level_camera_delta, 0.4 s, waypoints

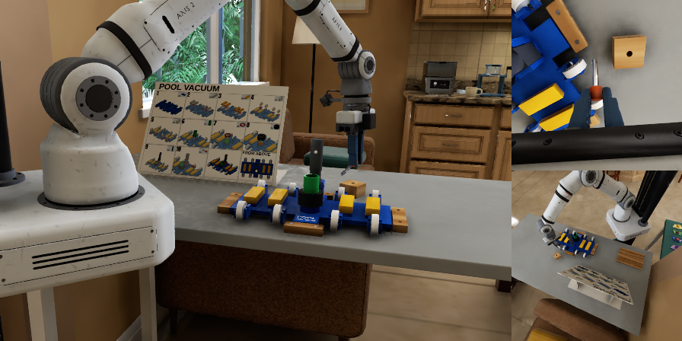R 249 240 1084, 6 100 -5, 64 0 77, 14. Base. Camera 1169, 1 24 97, 100 -2 0

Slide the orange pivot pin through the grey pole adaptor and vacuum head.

R490507461526476539493 B500500500
